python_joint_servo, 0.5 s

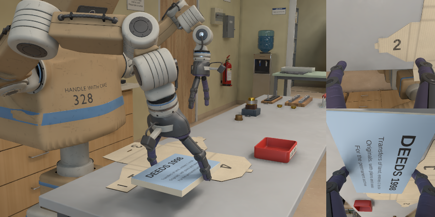R joints 120 27 -123 67 -61 44 -38, 516 -239 71, 4 37 -93, -100 9 0, 114, tips 0 -66 147, 0 65 148. L joints 145 34 -124 113 -66 39 -104, 366 246 126, 0 -9 -100, 0 -100 9, 126, tips 0 75 146, 0 -74 147. Torso joints 384. Base. Camera 826 -891 338, -46 87 -19, 88 47 0
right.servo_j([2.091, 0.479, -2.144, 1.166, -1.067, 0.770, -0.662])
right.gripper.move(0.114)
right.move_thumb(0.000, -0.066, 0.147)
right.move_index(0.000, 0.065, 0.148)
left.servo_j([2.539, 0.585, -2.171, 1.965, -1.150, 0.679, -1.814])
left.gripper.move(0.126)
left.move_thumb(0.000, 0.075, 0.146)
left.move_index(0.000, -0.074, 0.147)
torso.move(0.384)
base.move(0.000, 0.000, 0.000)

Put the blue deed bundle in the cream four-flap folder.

right.servo_j([2.065, 0.486, -1.894, 1.552, -1.074, 0.536, -0.318])
right.gripper.move(0.100)
right.move_thumb(0.000, -0.049, 0.149)
right.move_index(0.000, 0.038, 0.150)
